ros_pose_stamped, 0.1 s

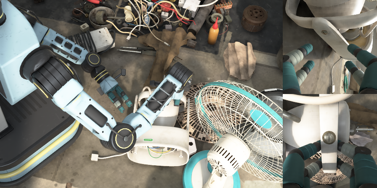R 477 -360 175, 13 20 -97, 73 65 23, 0, tips 18 -8 128, 19 6 128, -19 7 128, -19 -8 129. L 359 -236 89, -1 -92 -40, -30 -37 88, 62, tips 19 39 131, 19 -39 131, -19 -39 131, -19 39 131. Camera -311 -932 1629, 41 38 -83, 72 -70 4
right_pose: {position: {x: 0.4774, y: -0.3602, z: 0.1755}, orientation: {x: 0.403, y: 0.907, z: 0.119, w: 0.020}}
right_gripper: {position: 0.0000}
right_thumb: {thumb_x: 0.0184, thumb_y: -0.0085, thumb_z: 0.1278}
right_index: {index_x: 0.0186, index_y: 0.0061, index_z: 0.1279}
right_middle: {middle_x: -0.0186, middle_y: 0.0069, middle_z: 0.1280}
right_ring: {ring_x: -0.0186, ring_y: -0.0083, ring_z: 0.1286}
left_pose: {position: {x: 0.3589, y: -0.2357, z: 0.0887}, orientation: {x: 0.825, y: -0.130, z: 0.078, w: 0.544}}
left_gripper: {position: 0.0615}
left_thumb: {thumb_x: 0.0186, thumb_y: 0.0391, thumb_z: 0.1311}
left_index: {index_x: 0.0186, index_y: -0.0386, index_z: 0.1308}
left_middle: {middle_x: -0.0186, middle_y: -0.0388, middle_z: 0.1308}
left_ring: {ring_x: -0.0186, ring_y: 0.0389, ring_z: 0.1308}

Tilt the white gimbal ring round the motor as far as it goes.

right_pose: {position: {x: 0.4775, y: -0.3606, z: 0.1788}, orientation: {x: 0.401, y: 0.908, z: 0.118, w: 0.021}}
right_gripper: {position: 0.0004}
right_thumb: {thumb_x: 0.0184, thumb_y: 0.0009, thumb_z: 0.1237}
right_index: {index_x: 0.0186, index_y: -0.0130, index_z: 0.1168}
right_middle: {middle_x: -0.0186, middle_y: -0.0072, middle_z: 0.1205}
right_ring: {ring_x: -0.0186, ring_y: 0.0140, ring_z: 0.1155}
left_pose: {position: {x: 0.3549, y: -0.2477, z: 0.0894}, orientation: {x: 0.829, y: -0.132, z: 0.084, w: 0.537}}
left_gripper: {position: 0.0617}
left_thumb: {thumb_x: 0.0186, thumb_y: 0.0396, thumb_z: 0.1310}
left_index: {index_x: 0.0186, index_y: -0.0392, index_z: 0.1307}
left_middle: {middle_x: -0.0186, middle_y: -0.0389, middle_z: 0.1306}
left_ring: {ring_x: -0.0186, ring_y: 0.0386, ring_z: 0.1306}
